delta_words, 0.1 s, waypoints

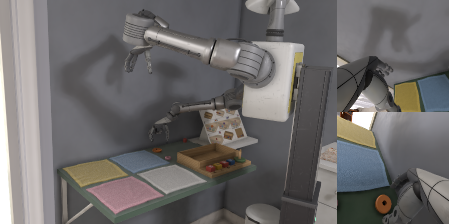R -30 591 1860, 1 100 -2, -100 1 5, 71, tips 11 7 134, 25 94 136, 7 95 135, -11 43 71. L -130 141 1545, 0 100 0, 87 0 -49, 104, tips 9 10 133, 25 -112 135, 6 -113 135, -11 -113 131. Base. Camera 669, 1 22 98, 100 -4 0

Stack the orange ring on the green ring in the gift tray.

R left 13 down 40 away 6 tipaway 1 cw 2t500499500m500500500r500500499 L right 1 tipaway 0 B500500500
